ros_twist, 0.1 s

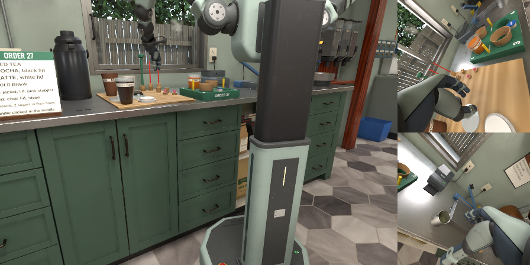R 470 -321 1235, 0 0 -100, 100 0 0, 81, tips 13 -10 103, 18 89 104, 3 90 105, -11 90 102. L 393 404 1082, 2 1 -100, -94 35 -2, 27, tips 12 -20 104, 20 -59 105, 5 -59 105, -9 -34 55. Base. Camera -830 488 1131, 92 -23 -30, -24 -97 1

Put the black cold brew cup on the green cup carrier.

right_twist: {linear: {x: 0.000, y: 0.000, z: 0.000}, angular: {x: 0.00, y: 0.00, z: 0.00}}
right_gripper: {position: 0.081}
right_thumb: {thumb_x: 0.000, thumb_y: 0.000, thumb_z: 0.000}
right_index: {index_x: 0.000, index_y: 0.000, index_z: 0.000}
right_middle: {middle_x: 0.000, middle_y: 0.000, middle_z: 0.000}
right_ring: {ring_x: 0.000, ring_y: 0.000, ring_z: 0.000}
left_twist: {linear: {x: -0.096, y: 0.223, z: -0.003}, angular: {x: 0.00, y: 0.00, z: 0.00}}
left_gripper: {position: 0.027}
left_thumb: {thumb_x: 0.000, thumb_y: 0.000, thumb_z: 0.000}
left_index: {index_x: 0.000, index_y: 0.000, index_z: 0.000}
left_middle: {middle_x: 0.000, middle_y: 0.000, middle_z: 0.000}
left_ring: {ring_x: 0.000, ring_y: 0.000, ring_z: 0.000}
cmd_vel: {linear: {x: 0.000, y: 0.000}, angular: {z: 0.00}}
